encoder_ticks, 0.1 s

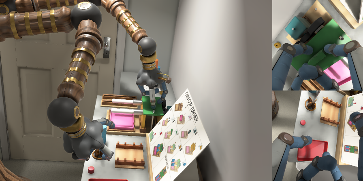R joints -14 103 110 115 -80 -99 -70, 593 -415 173, 29 50 -82, 86 -50 0, 45, tips 0 -32 179, 109 0 179, 0 32 179, 26 0 113. L joints 17 103 -117 80 -84 63 -28, 824 50 139, 20 5 -98, 1 -100 -5, 61, tips 0 36 178, 30 0 179, 0 -45 180, 26 0 114. Torso joints 359. Base. Camera 645 -1269 826, 6 90 -43, 100 -3 9
1891,3216,3305,3354,1133,920,1256,45,0,-32,179,109,0,179,0,32,179,26,0,113,2240,3222,717,2955,1098,2764,1724,61,0,36,178,30,0,179,0,-45,180,26,0,114,359,0,0,2048

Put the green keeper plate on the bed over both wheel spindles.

1891,3216,3305,3354,1132,919,1256,45,0,-32,179,109,0,179,0,32,179,26,0,113,2238,3222,716,2954,1097,2766,1725,71,0,47,175,30,0,179,0,-45,180,26,0,114,359,0,0,2048
